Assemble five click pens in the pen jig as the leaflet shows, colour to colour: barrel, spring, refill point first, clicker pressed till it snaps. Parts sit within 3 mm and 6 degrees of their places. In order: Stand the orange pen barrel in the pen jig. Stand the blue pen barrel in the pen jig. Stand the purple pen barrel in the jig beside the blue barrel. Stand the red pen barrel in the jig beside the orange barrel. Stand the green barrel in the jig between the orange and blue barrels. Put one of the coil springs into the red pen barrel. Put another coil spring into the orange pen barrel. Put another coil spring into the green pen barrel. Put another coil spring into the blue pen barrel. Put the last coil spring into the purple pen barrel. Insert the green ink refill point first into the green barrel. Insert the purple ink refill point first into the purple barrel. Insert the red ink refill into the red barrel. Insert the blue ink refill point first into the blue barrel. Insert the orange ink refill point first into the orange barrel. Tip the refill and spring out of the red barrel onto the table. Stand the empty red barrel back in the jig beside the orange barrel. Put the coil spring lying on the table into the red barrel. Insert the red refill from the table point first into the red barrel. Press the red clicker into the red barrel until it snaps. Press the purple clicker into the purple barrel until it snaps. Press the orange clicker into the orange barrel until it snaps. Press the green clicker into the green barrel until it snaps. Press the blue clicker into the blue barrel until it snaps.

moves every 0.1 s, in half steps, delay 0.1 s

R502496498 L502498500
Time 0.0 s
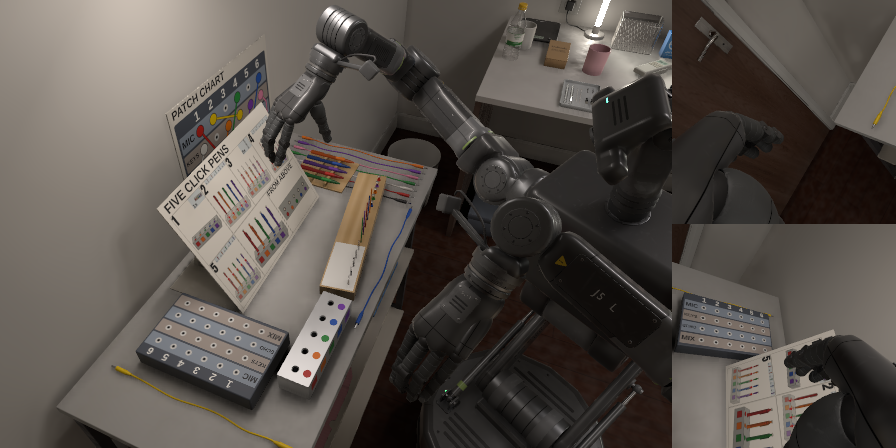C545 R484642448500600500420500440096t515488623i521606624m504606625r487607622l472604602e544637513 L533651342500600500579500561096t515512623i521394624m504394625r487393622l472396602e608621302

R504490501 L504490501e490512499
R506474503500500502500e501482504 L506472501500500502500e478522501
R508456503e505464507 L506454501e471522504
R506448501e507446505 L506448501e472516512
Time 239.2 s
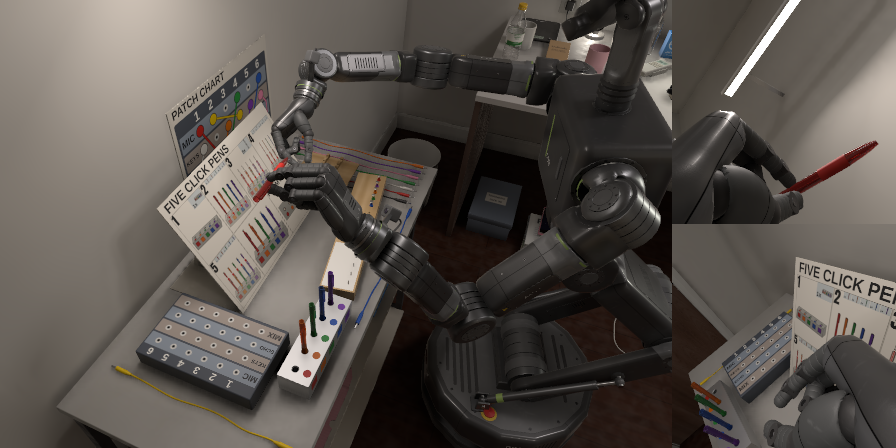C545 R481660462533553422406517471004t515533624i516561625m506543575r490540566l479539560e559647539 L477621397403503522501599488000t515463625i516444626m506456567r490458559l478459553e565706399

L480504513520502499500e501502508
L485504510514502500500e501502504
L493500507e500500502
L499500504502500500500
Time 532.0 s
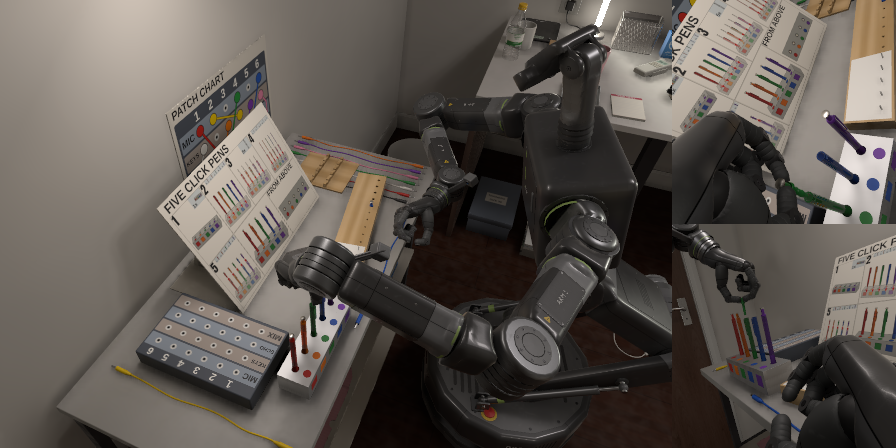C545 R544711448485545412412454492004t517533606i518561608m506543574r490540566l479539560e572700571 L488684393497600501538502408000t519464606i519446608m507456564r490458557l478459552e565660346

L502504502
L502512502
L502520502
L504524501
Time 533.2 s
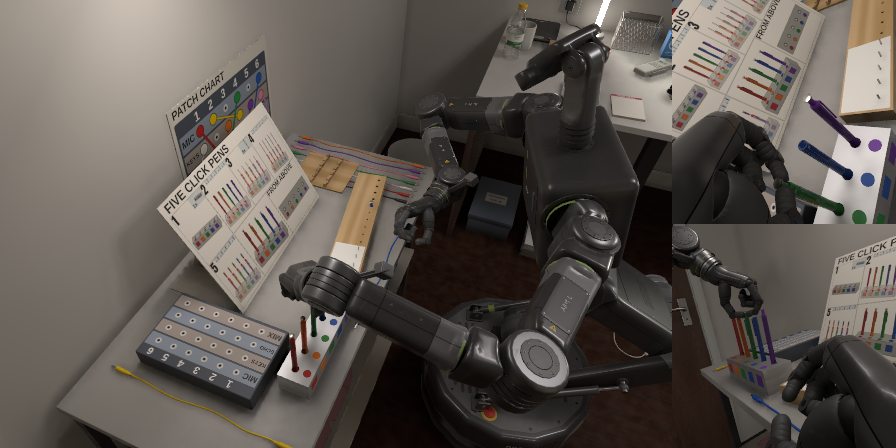C545 R544711448485545412412454492004t517533606i518561608m506543574r490540566l479539560e572699571 L489693393492600503538505408000t519464604i520446606m507456564r490458557l478459552e568665343

L500522498
L500520498
L500508498
L502494498
L500478498497500492500
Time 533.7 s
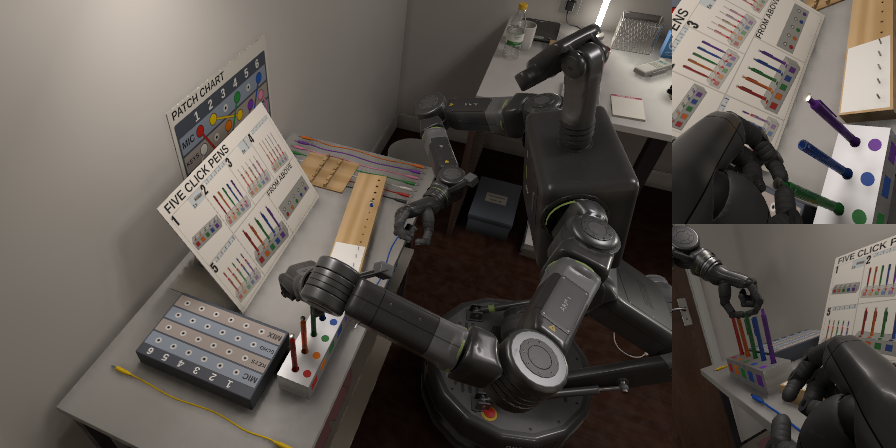C545 R544711448485545412412454492004t517533606i518561608m506543574r490540566l479539560e572700571 L488693393493600502538505408000t518464604i519446605m507456564r490458557l478459552e568665344

L502468500496500487500e479478517
L503470505e484480514
L503484505499500496500e493490507
Le493496505
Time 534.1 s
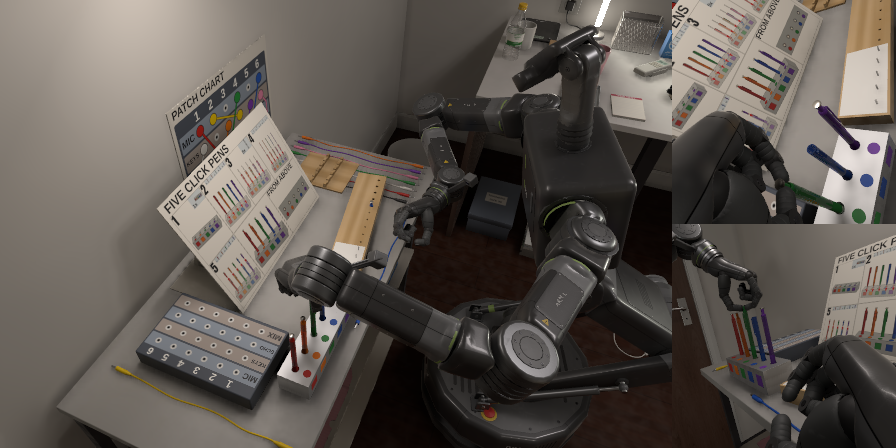C545 R544711448485545412412454492004t517533606i518561608m506543574r490540566l479539560e572700571 L488689393499600500538501408000t518465605i519446607m507456564r490458557l478459552e565662346

L502498500
hold
hold
L502496500500494500500
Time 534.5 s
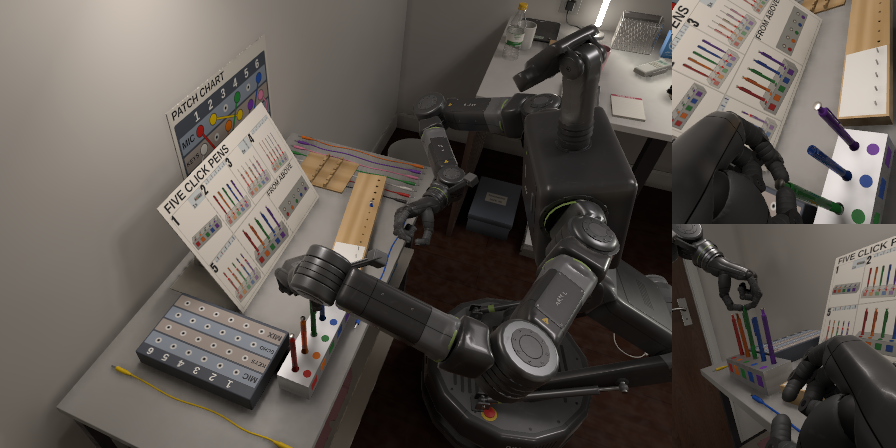C545 R544711448485545412412454492004t517533606i518561608m506543574r490540566l479539560e572700571 L488689393500600500538501408000t518465605i519446607m507456564r490458557l478459552e565662346

L500498500498464500500
L500498500498432500500
L502498500500412500500
L504496499500406502500
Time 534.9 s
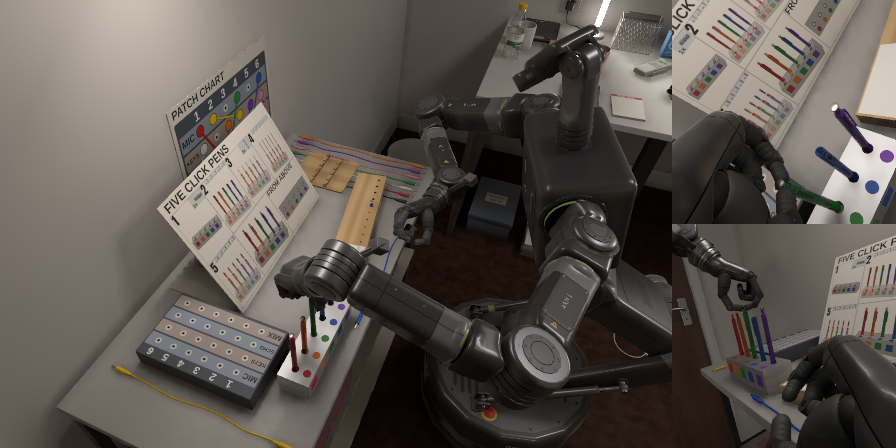C545 R544711448485545412412454492004t517533606i518561608m506543574r490540566l479539560e572700571 L488689393500600499564499423000t518465605i519446607m507456564r490458557l478459552e568662344

L504496501500406502500e522486487
L502496500500406502500
L502496500500404500500
L502498500500404500500
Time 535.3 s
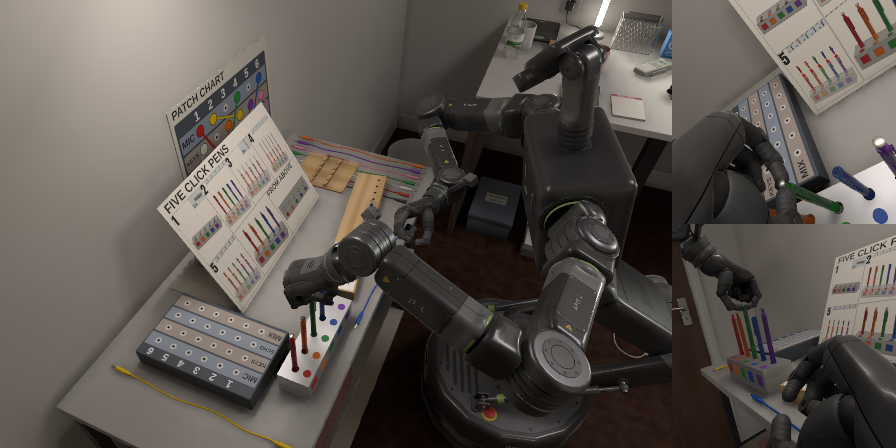C545 R544711448485545412412454492004t517533606i518561608m506543574r490540566l479539560e572700571 L488689392500600499597500477000t518465605i519446607m507456564r490458557l478459552e573660341

L504496503500404500500
L504498501500410500500e459474531
L504506501500440500500
L504512501
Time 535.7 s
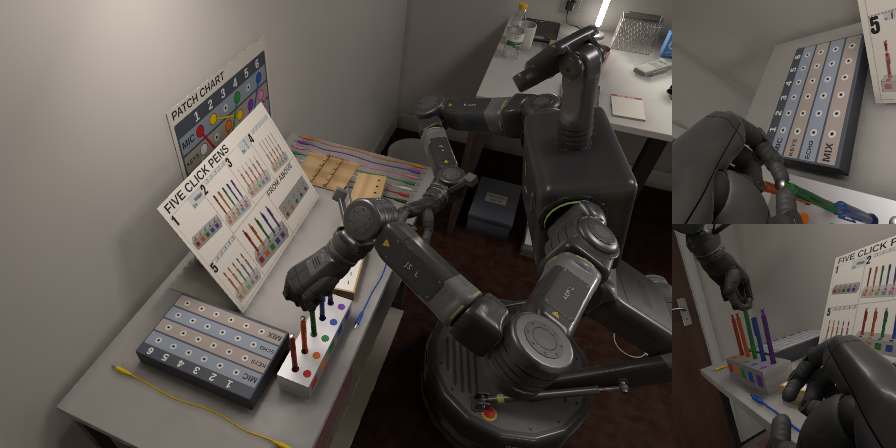C545 R544711448485545412412454492004t517533606i518561608m506543574r490540566l479539560e572700571 L489689392500600500595500532000t518465605i519446607m507456564r490458557l478459552e568656345

L504512501
L502504500t500496499
hold
hold
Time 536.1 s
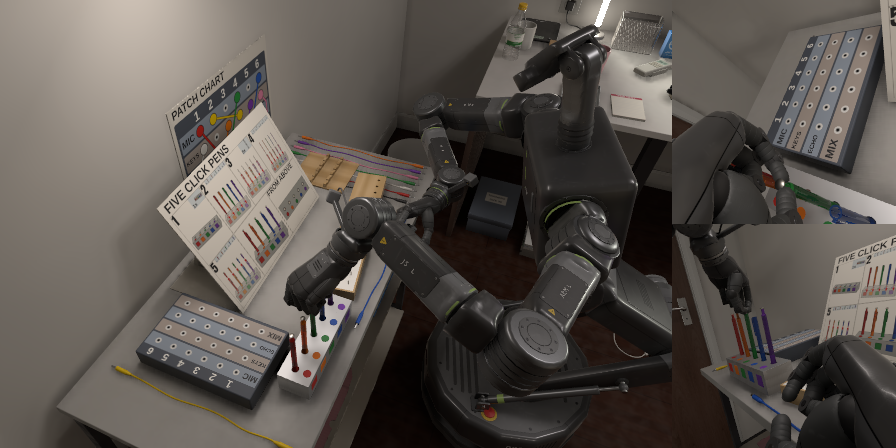C545 R544711448485545412412454492004t517533606i518561608m506543574r490540566l479539560e572700571 L489691392500600500590500543000t518464606i519446607m507456564r490458557l478459552e566656346

hold
hold
L502502502t500498499i500502499
L502506502t500500499i500501500
Lt500501500i500499500
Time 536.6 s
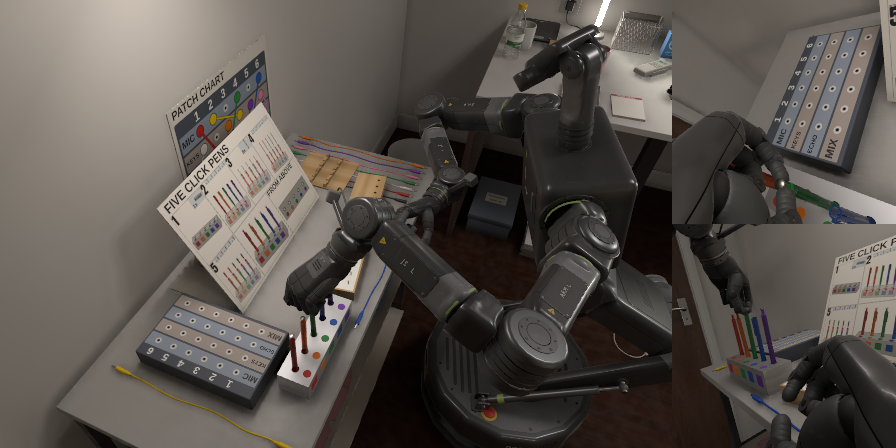C545 R544711448485545412412454492004t517533606i518561608m506543574r490540566l479539560e572700571 L489691392500600500590500543000t518464606i519446607m507456564r490458557l478459552e566656346

Lt500502500i500498500
Lt500503501i500497500
Lt500503501i500497500
Lt500504500i499493500m500501504r500501502l500500502
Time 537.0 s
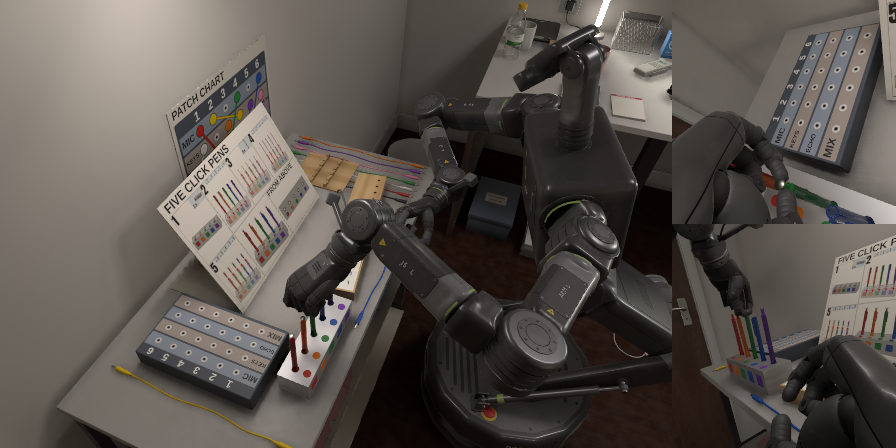C545 R544711448485545412412454492004t517533606i518561608m506543574r490540566l479539560e572700571 L489692392500600500590500543001t518466606i519444608m507456564r490458557l478459552e566656346

Lt500502500m500500506r500501504l500500503
Lm500500506l501502505
L502494502m499500505r500503504l500501503
L504478503m499500504r500502504
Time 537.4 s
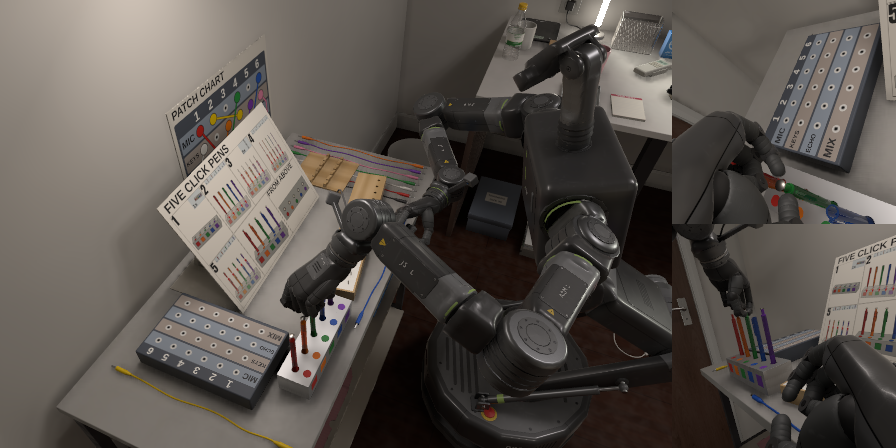C545 R544711448485545412412454492004t517533606i518561608m506543574r490540566l479539560e572700571 L489692392500600500591500543008t518470606i518437608m507456570r490459560l478459555e566656346

L505462507l500500502
L510460528500504500500
L519472555500508500500r500499502l501501502
L529482583500514500500e478478525
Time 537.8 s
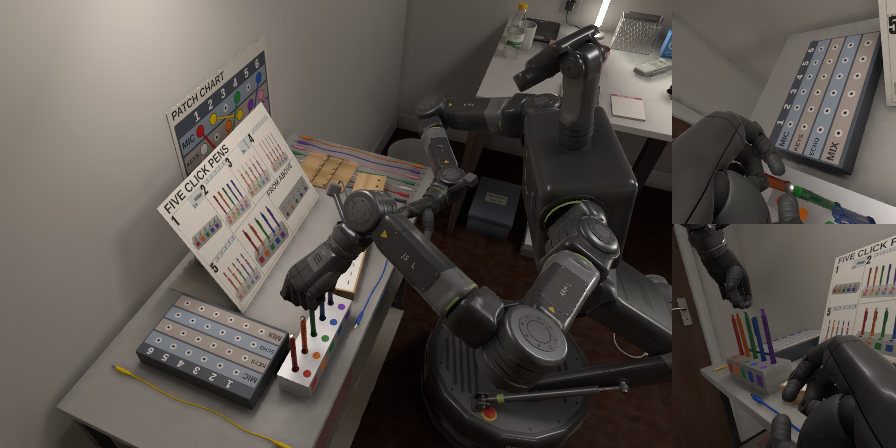C545 R544711448485545412412454492004t517533606i518561608m506543574r490540566l479539560e572700571 L489687393500600500591500542008t518470607i518437608m506457574r490461564l478460558e566655347

L535486600500516500500
L538488608498518500500l500500501
L537490612500520500500
L539490614500520500500e461476551
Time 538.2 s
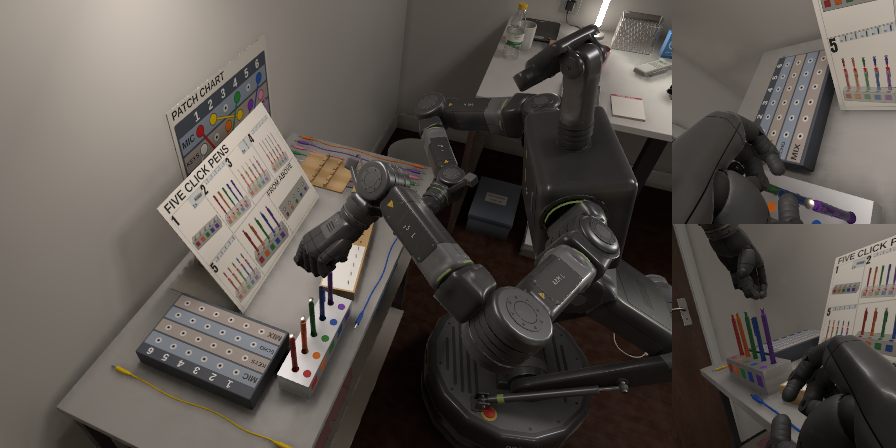C545 R544711448485545412412454492004t517533606i518561608m506543574r490540566l479539560e572700571 L494684409500600500594500534008t518470607i518437608m506457574r490460566l479461559e560650353

L539492612500520500500e462472557
L539494610500520500500
L537502610500520500500
L537512610502520500500
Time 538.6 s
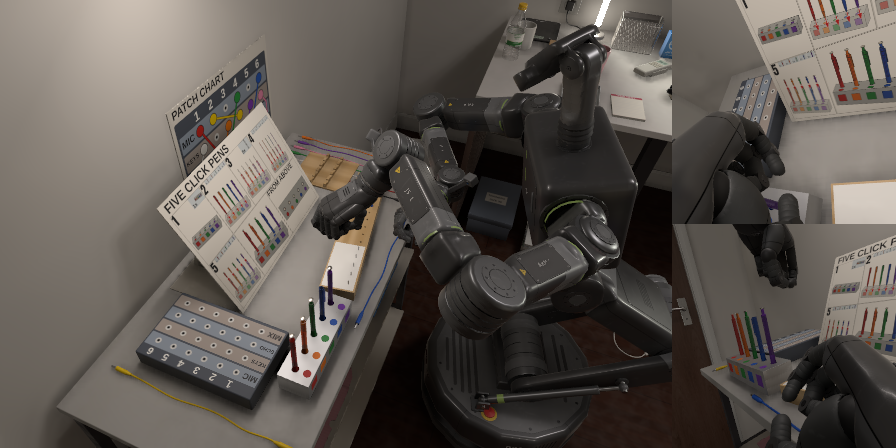C545 R544711448485545412412454492004t517533606i518561608m506543574r490540566l479539560e572700571 L503683434500600499598500519008t518470607i518437608m506457574r490460566l479461560e553646364

L538522608502520500500e464488572
L538530608500520500500
L536536606500518500500
L536542604500518500500
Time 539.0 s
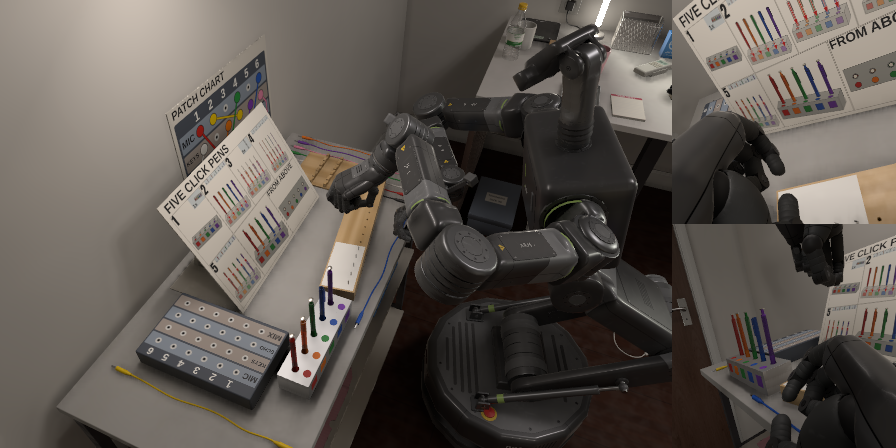C545 R544710448485545412412454492004t517533606i518561608m506543574r490540566l479539560e572699571 L510687455500600499600500505008t518470607i518437608m506457574r490460566l479461560e545643378

L535540602502520500500
L537540602502520500500e474512583
L537542602502520500500e480510588
L535544602500520500500
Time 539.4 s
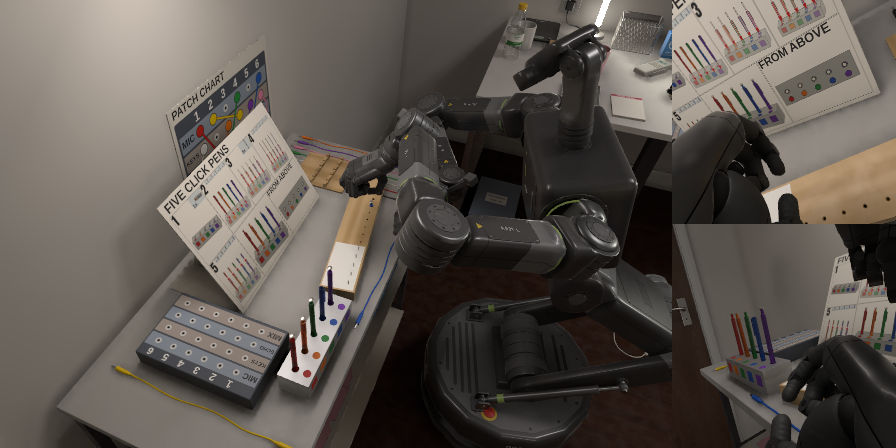C545 R544711448485545412412454492004t517533606i518561608m506543574r490540566l479539560e572700571 L517695476500600499600500493008t518470607i518437608m506457574r490460566l479461560e539646394

L532546591500518500500
L522556560502516500500
L512564528502512500500
L503554505502508500500
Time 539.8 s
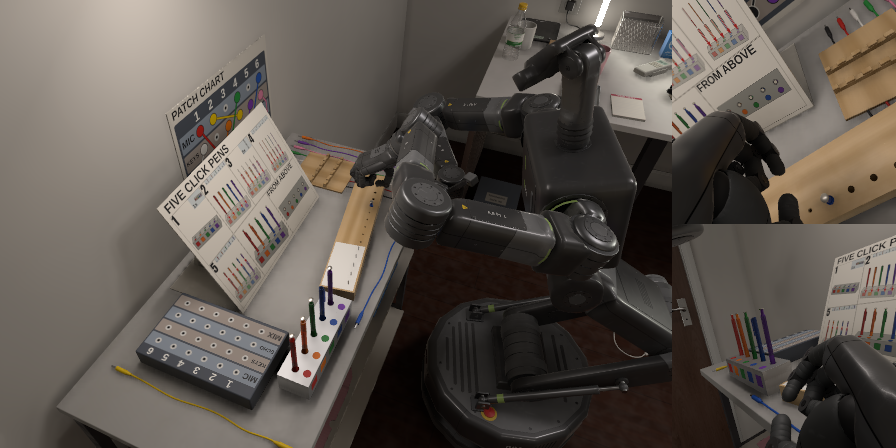C545 R544711449485545412412454492004t517533606i518561608m506543574r490540566l479539560e572700571 L523706494500600499598500480008t518470607i518437608m506457574r490460566l479461560e536650410

L502540498
L502520498
hold
hold
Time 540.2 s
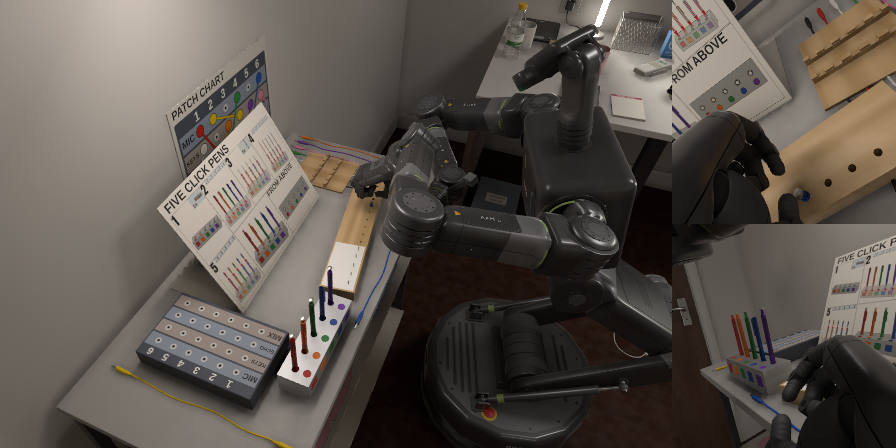C545 R544711449485545412412454492004t517533606i518561608m506543574r490540566l479539560e571700571 L523715494500600500597500476008t518470607i518437608m506457574r490460566l479461560e535655411

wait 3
L501498496
L501498494
hold
hold
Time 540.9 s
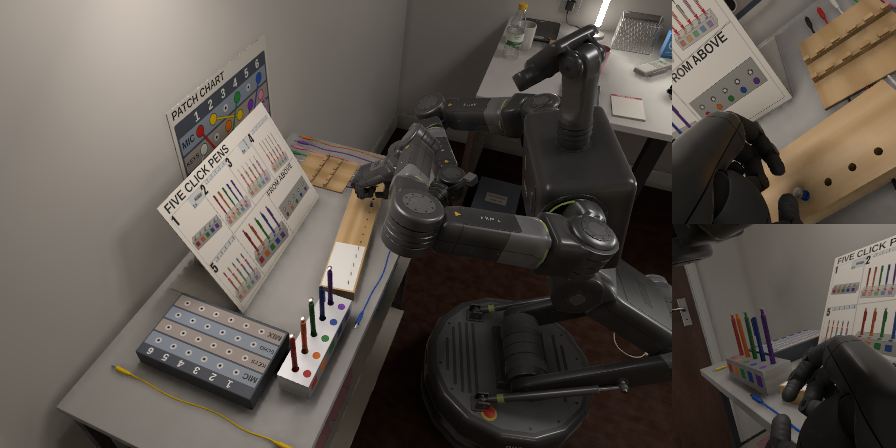C545 R544711449485545412412454492004t517533606i518561608m506543574r490540566l479539560e572700571 L523715494500600500597500477008t518470607i518437608m506457574r490460566l479461560e535656410

hold
L502512498e500502502
L502528498e498512502
L502534500e497516504
L502530500
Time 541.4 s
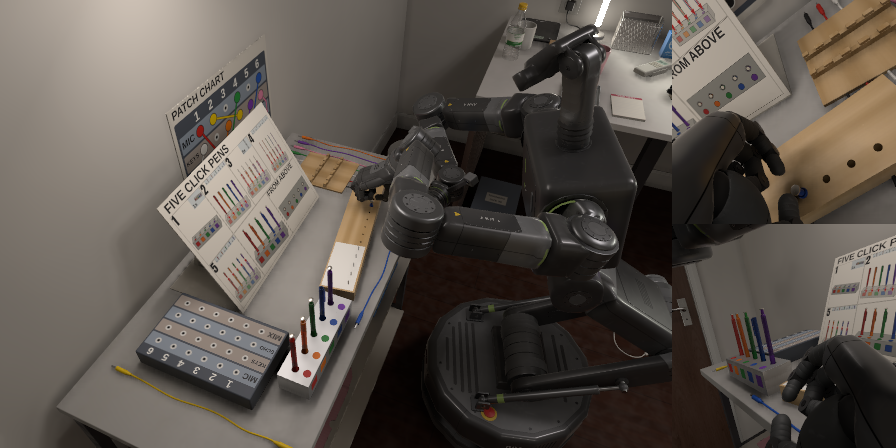C545 R544711449485545412412454492004t517533606i518561608m506543574r490540566l479539560e572700571 L523717494500600500597500477008t518470607i518437608m506457574r490460566l479461560e535656410

L500518498
hold
hold
hold
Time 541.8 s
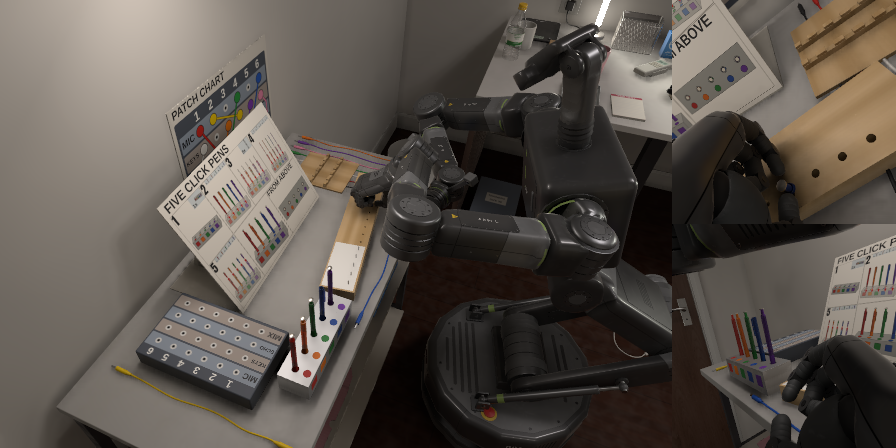C545 R544711449485545412412454492004t517533606i518561608m506543574r490540566l479539560e572700571 L523722494500600500597500477008t518470607i518437608m506457574r490460566l479461560e534659411

L502498500t500497500i500503500
Lt500495500i500505500
hold
L502498500t500497500i501505500
Li501505500
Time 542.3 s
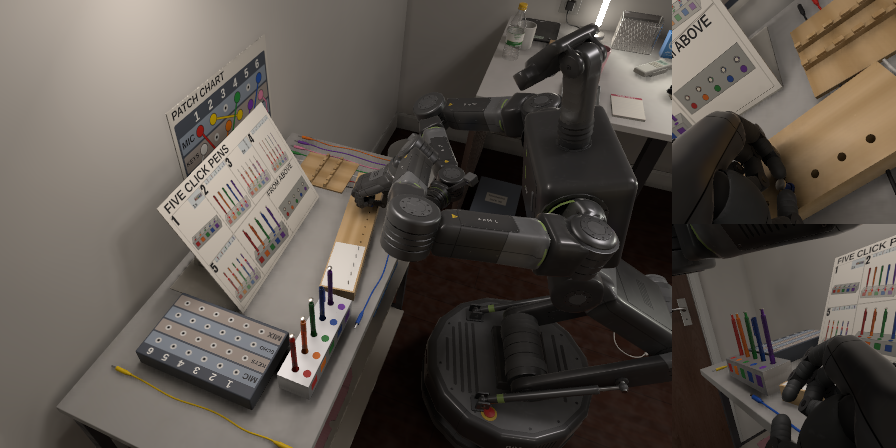C545 R544711449485545412412454492004t517533606i518561608m506543574r490540566l479539560e572699571 L523722494500600500597500477003t518466607i518440608m506457574r490460566l479461560e534659411

Lt500498500i501505500
L502498498t500503500i500505500
Lt500500499i500502499l500500499
Lt500497497i500502497m500500497r500500497l500500497
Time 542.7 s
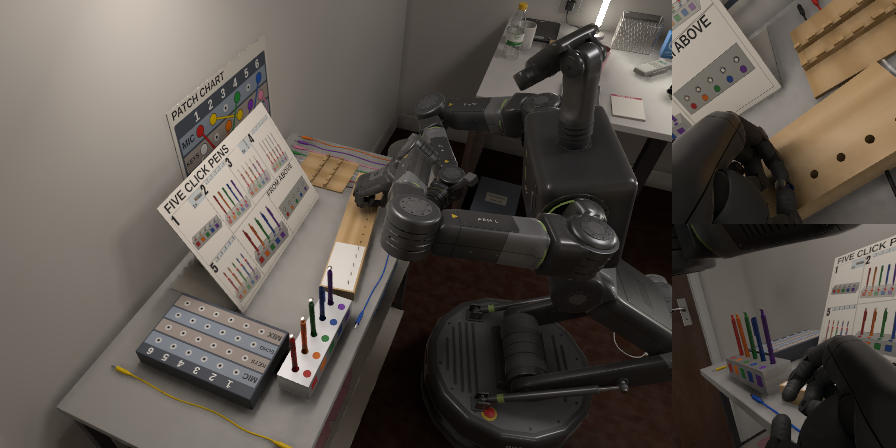C545 R544711449485545412412454492004t517533606i518561608m506543574r490540566l479539560e572699571 L523722494500600500597500477000t518465607i519444609m506456574r490460566l479461560e534659411

L502496498i500501498l501500497
L502484498t501495498i501503498m500500497r500500497
L502472498i501503499m500500497r500500497l501499498
L500464498t500497499m500500497l500500498
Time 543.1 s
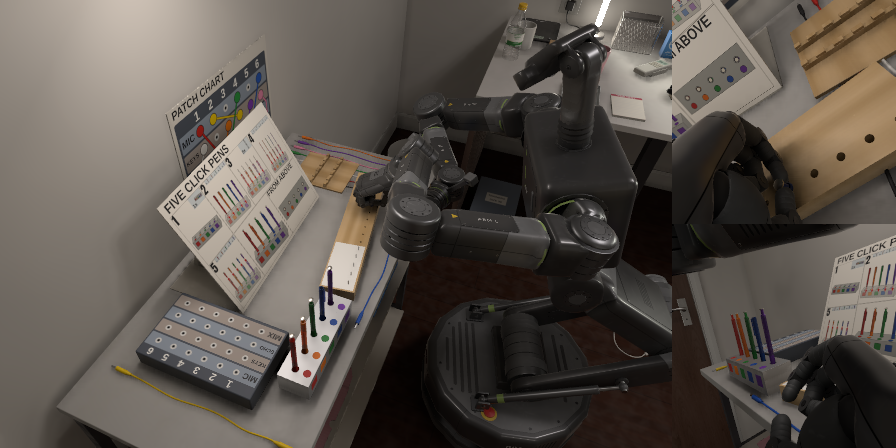C545 R544711449485545412412454492004t517533606i518561608m506543574r490540566l479539560e572699571 L523721494500600500597500477000t518464605i519445607m506456571r490460563l479461557e534658411

L499462496m500500497r500500497l500500498
L493462489502504500500m500500497r500500497l500500498
L485464478502508500500
L471462460500512500500i500504499m500499498r499499498l500499498e508480445
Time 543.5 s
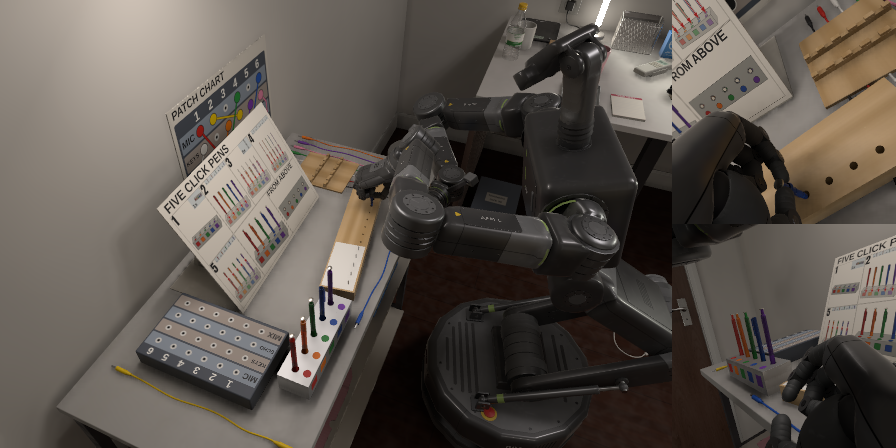C545 R544711449485545412412454492004t517533606i518561608m506543574r490540566l479539560e572699571 L522714493500600500597500476000t517464605i520445607m506456567r491460560l479460554e535655409

L458456442500518500500
L445448428500524500500
L438444419500526500500t501497499m500500499r500498499
L435442414500526500500
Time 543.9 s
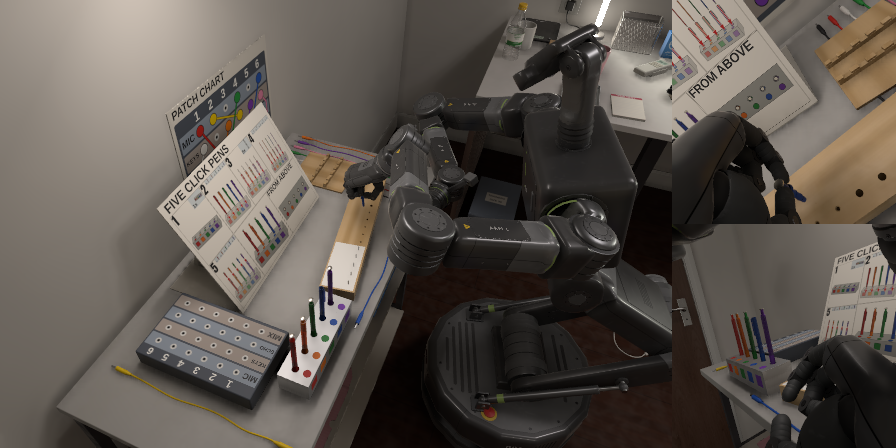C545 R544711449485545412412454492004t517533606i518561608m506543574r490540566l479539560e572700571 L514706483500600500593500464000t517464605i519446608m506455565r490459558l478459552e537652394

L435442414500528500500
L435442412500528500500e533500420
L442444411500528500500e531502434
L450446406500528500500e533506436
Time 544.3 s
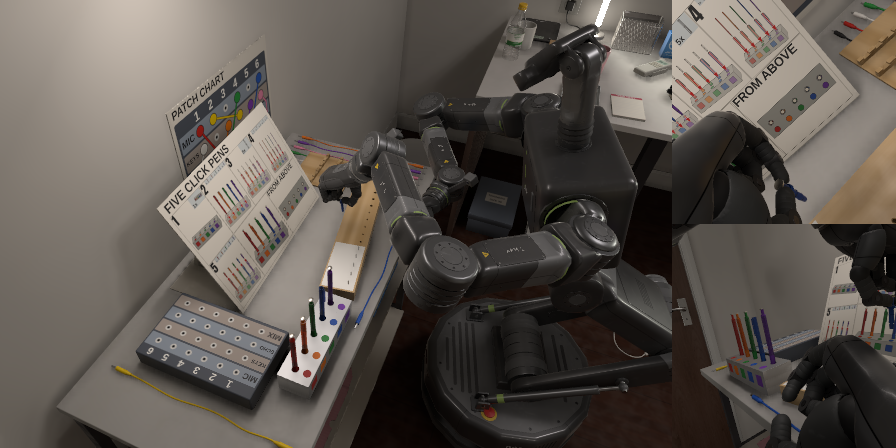C545 R544711448485545412412454492004t517533606i518561608m506543574r490540566l479539560e572700571 L501695466500600500585500448000t518464605i519446608m506455564r490458557l478459552e543652377

L462446398500530500500e535510438
L476452392500530502500e539512437
L489456389500528502500e540510441
L499462387500528500500
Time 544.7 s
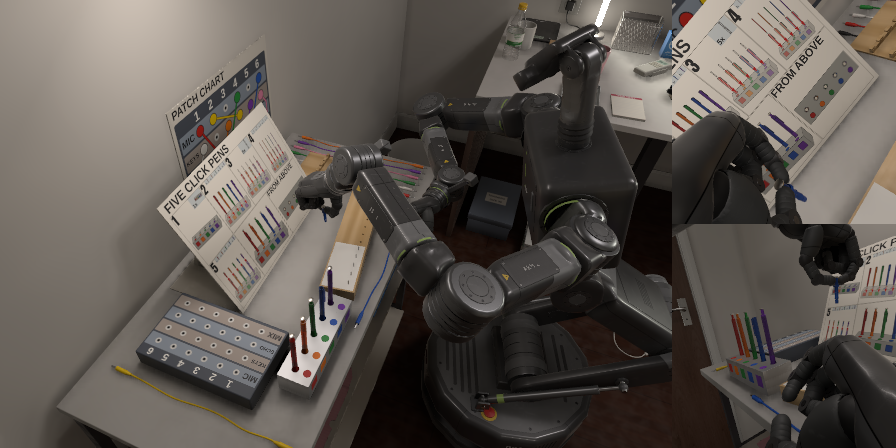C545 R544710448485545412412454492004t517533606i518561608m506543574r490540566l479539560e572699571 L493685447500600501573500432000t518464605i519446608m506455564r490458557l478459552e550654364

L504462385500528500500
L506462384500528500500
L506462386498528500500
L506464386498530500500e526502475
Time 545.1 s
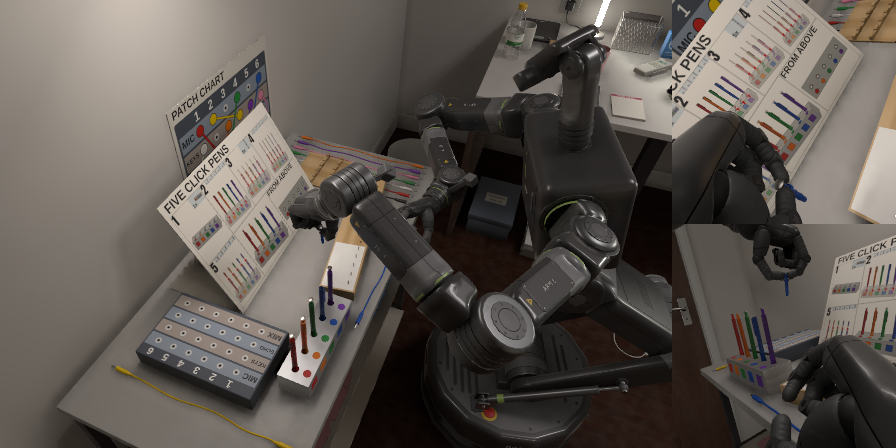C545 R544711448485545412412454492004t517533606i518561608m506543574r490540566l479539560e572700571 L492678424500600501559501419000t518464605i519446608m506455564r490458557l478459552e558657353

L504476396498530500500e523500481
L504512428500526500500
L503548466498520500500
L501558492
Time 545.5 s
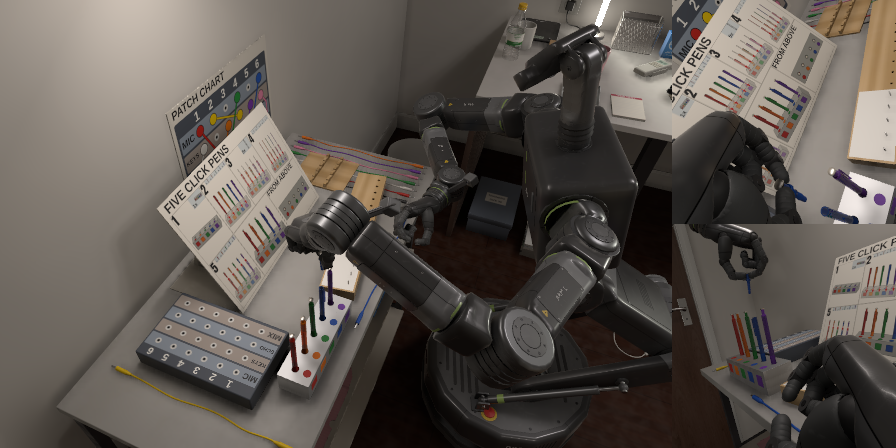C545 R544711448485545412412454492004t517533606i518561608m506543574r490540566l479539560e572699571 L493673405500600501544501410000t518464605i519446608m506455564r490458557l478459552e563658348

L500540500498504500500
L502520502
Lt501497500i501504497
hold
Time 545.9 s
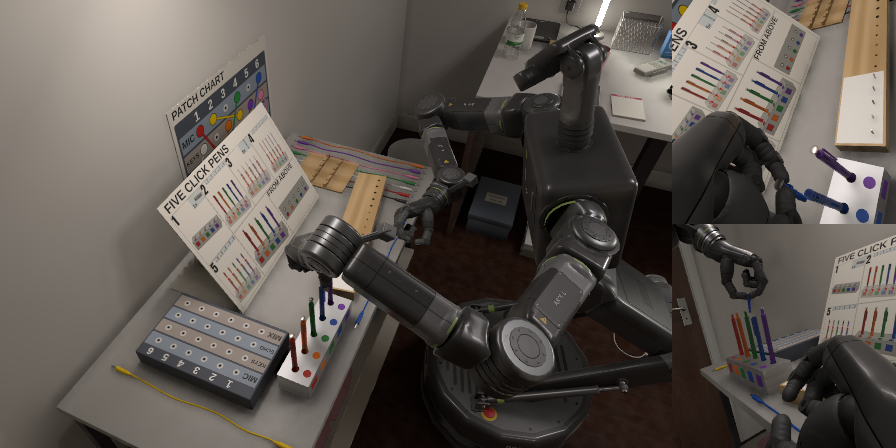C545 R544711448485545412412454492004t517533606i518561608m506543574r490540566l479539560e572699571 L493683402500600500538500407000t518464605i519446608m506455564r490458557l478459552e564662347

hold
hold
hold
L503496506
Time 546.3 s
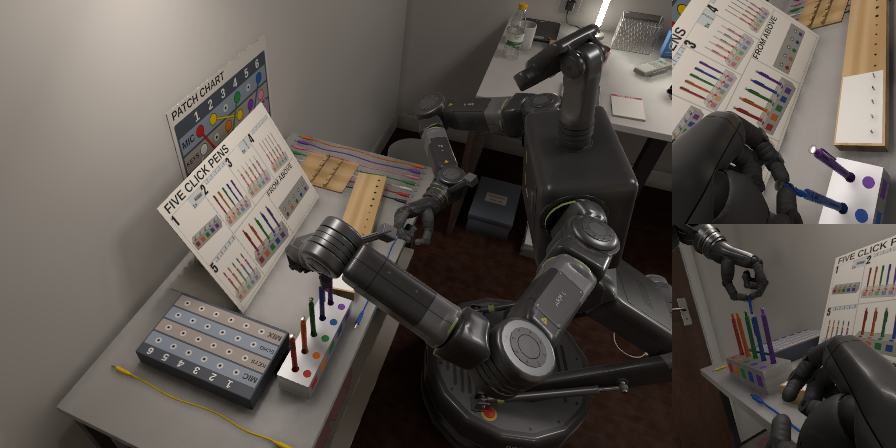C545 R544711448485545412412454492004t517533606i518561608m506543574r490540566l479539560e572699571 L493684402500600500538500408000t518464606i519446607m506455564r490458557l478459552e564662347

hold
hold
hold
L502498502499500504500
L502498502501500508500
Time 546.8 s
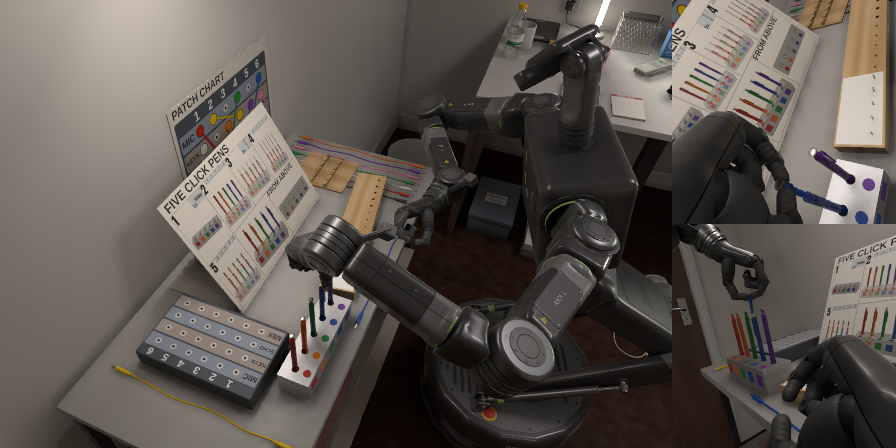C545 R544711448485545412412454492004t517533606i518561608m506543574r490540566l479539560e572699571 L493684403500600500538500408000t518464606i519446607m506455564r490458557l478459552e564662347

L504498501501500510500
L504498501499500508500
L502504502
L502510502500500502500
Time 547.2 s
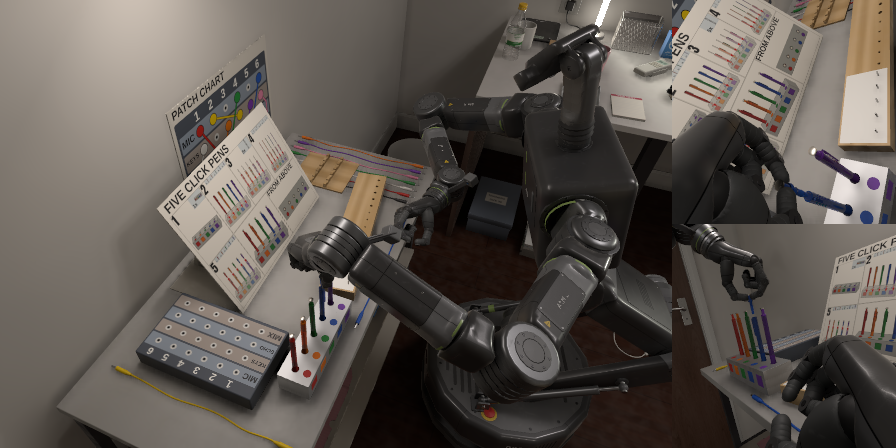C545 R544711448485545412412454492004t517533606i518561608m506543574r490540566l479539560e572699571 L493684403495600500538502408000t518464606i519446607m506455564r490458557l478459552e566662346

L502518500
L502524500
L502528502
L504528503
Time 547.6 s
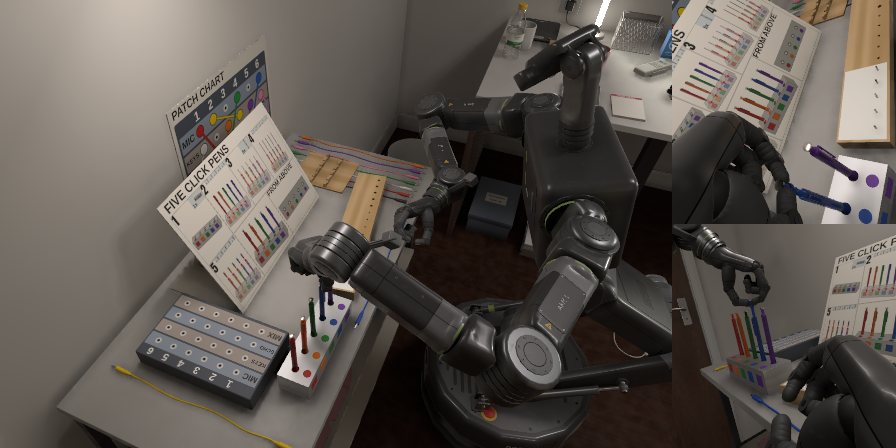C545 R544711448485545412412454492004t517533606i518561608m506543574r490540566l479539560e572699571 L493687403494600500538502408000t518464606i519446607m506455564r490458557l478459552e566664345

L504526501
L502522500
L502520500
L502526500
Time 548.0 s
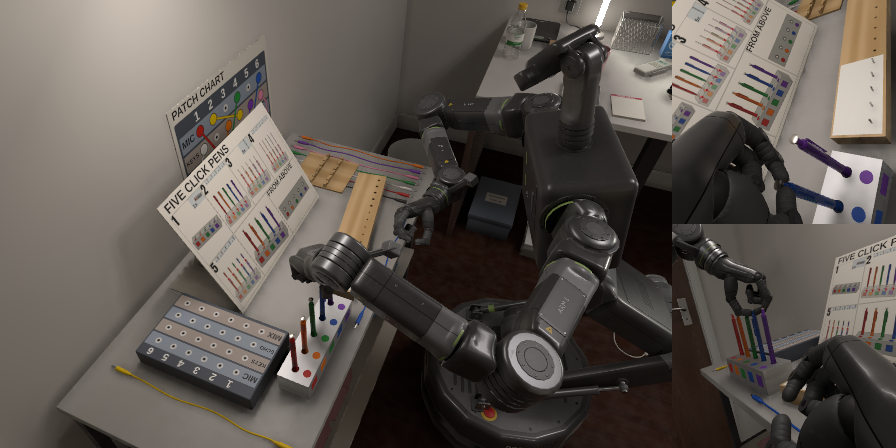C545 R544710448485545412412454492004t517533606i518561608m506543574r490540566l479539560e572699571 L493692403494600500538503408000t518464606i519446607m506455564r490458557l478459552e567666344

hold
L500522500
hold
L500518498
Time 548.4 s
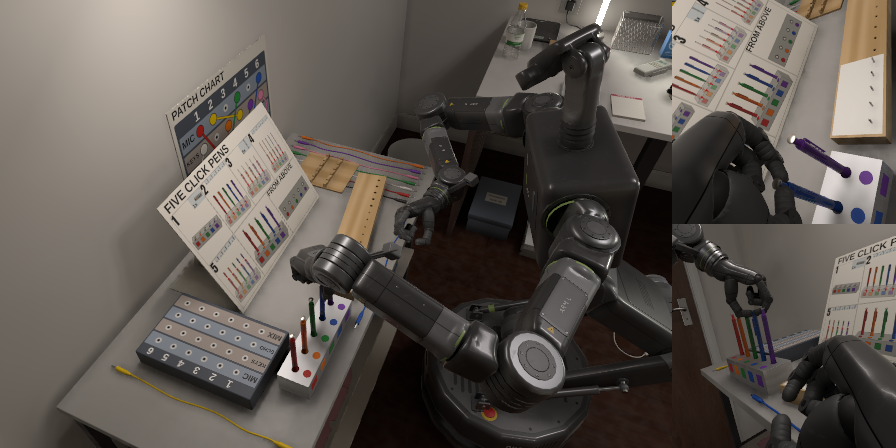C545 R544711448485545412412454492004t517533606i518561608m506543574r490540566l479539560e572699571 L493693403493600501538503408000t518464604i520446605m506455564r490458557l478459552e567666344

L502508498
L502494500e498490502
L500478500499500494500
L500468500502500488500t500497500i500503500
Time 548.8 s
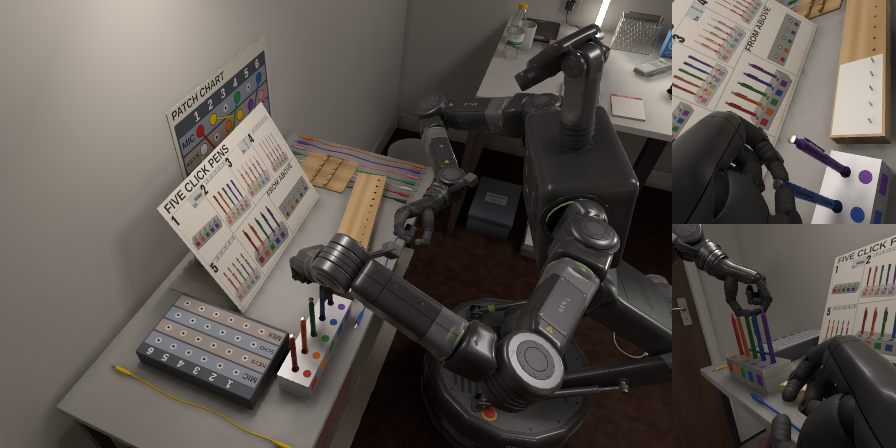C545 R544711448485545412412454492004t517533606i518561608m506543574r490540566l479539560e572700571 L493692403494600500538502408000t518464605i519446606m506456564r490458557l478459552e567666344

L504470503
hold
hold
hold
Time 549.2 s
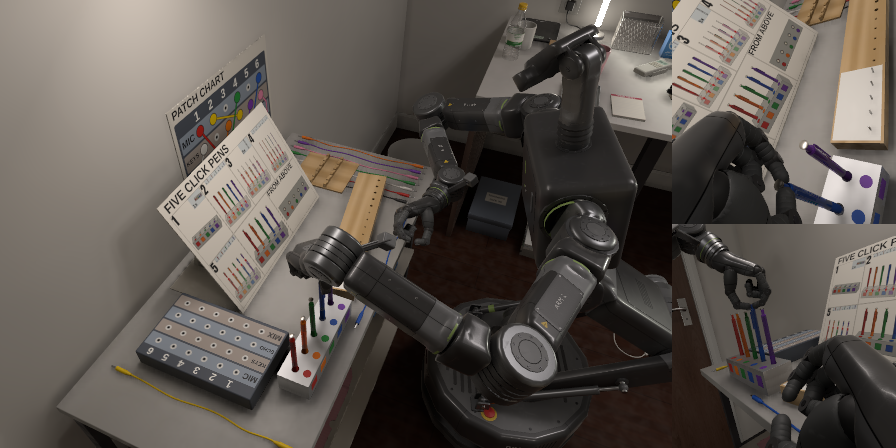C545 R544711448485545412412454492004t517533606i518561608m506543574r490540566l479539560e572700571 L493688403499600501538501408000t518464606i519446608m506456564r490458557l478459552e565664346

hold
hold
L500498502498464498500
L500498500496428497500
L502496500498408500500
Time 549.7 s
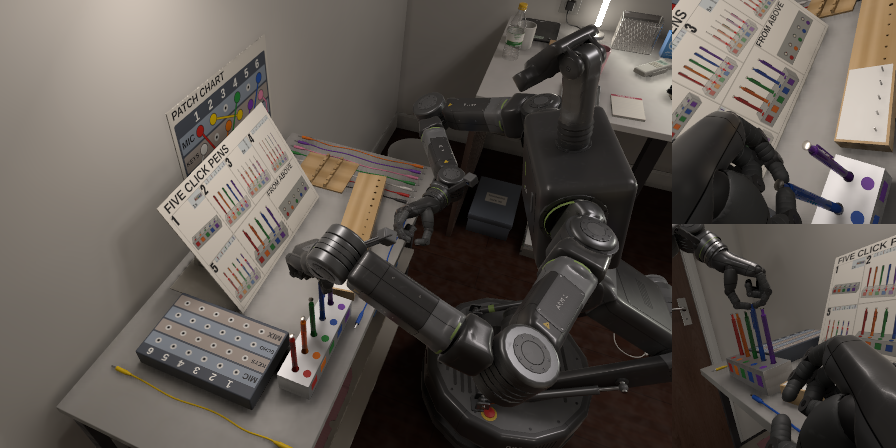C545 R544711448485545412412454492004t517533606i518561608m506543574r490540566l479539560e572700571 L492689403501600500551500414000t518464606i519446608m506456564r490458557l478459552e566664345

L502496498500406502500
L502498500500406500500e513482494
L502498500500404500500
L502496500500406500500
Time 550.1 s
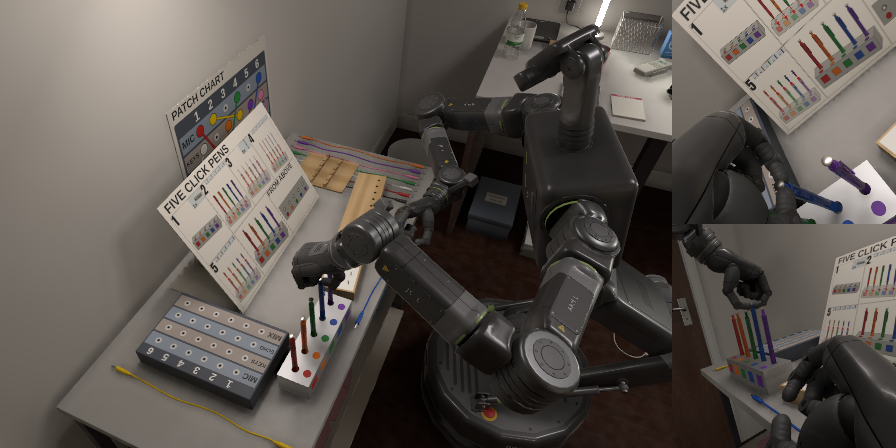C545 R544711448485545412412454492004t517533606i518561608m506543574r490540566l479539560e572700571 L493689402501600500589499455000t518464606i519446608m506456564r490458557l478459552e571662342

L504498501500404500500
L504498501500404500500
L504498501500410500500e456474538
L502504500498440500500t500496498i501504498
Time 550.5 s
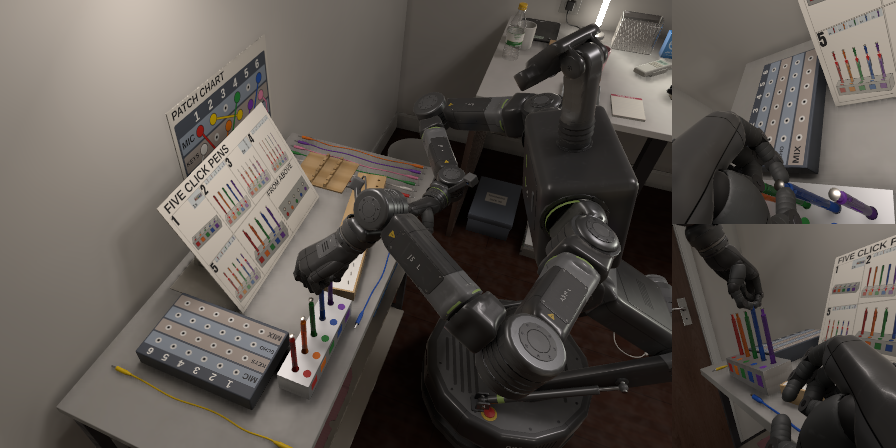C545 R544711448485545412412454492004t517533606i518561608m506543574r490540566l479539560e572699571 L493689402501600501598499517000t518464606i519446608m506456564r490458557l478459552e566658346

L502512502498474500500
hold
L504506501
hold
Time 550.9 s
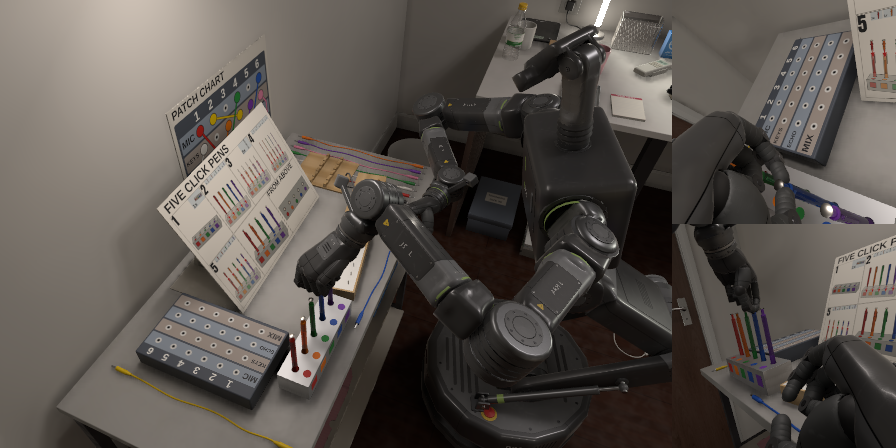C545 R544711448485545412412454492004t517533606i518561608m506543574r490540566l479539560e571700571 L493690402500600500590500543000t517464606i519446608m506456564r490458557l478459552e562656350

hold
hold
hold
L502502502t500498499i500502499
L502504502t500500499i500501500
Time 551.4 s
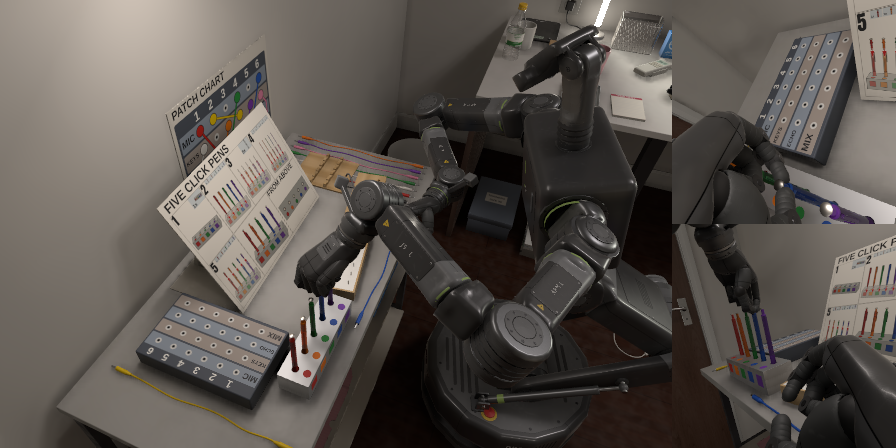C545 R544711448485545412412454492004t517533606i518561608m506543574r490540566l479539560e571700571 L493691402501600500590499543000t517464606i519446608m506456564r490458557l478459552e562656350

L502504500t500501500i500499500
Lt500502500i500498500
Lt500502500i500497500
L504498503t500503501i500497500
